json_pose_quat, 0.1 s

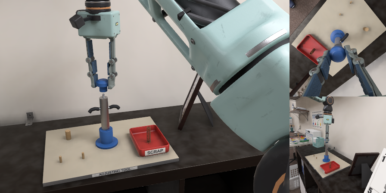R 640 125 215, 0 1 -100, 48 88 0, 36. Camera -97 190 466, 90 -22 -38, -25 -97 -1
{"arm": {"position": [0.640, 0.125, 0.215], "rotation": [0.002, -0.247, -0.969, -0.003], "gripper": 0.036}}

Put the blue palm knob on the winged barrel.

{"arm": {"position": [0.640, 0.126, 0.211], "rotation": [0.000, -0.248, -0.969, -0.003], "gripper": 0.030}}
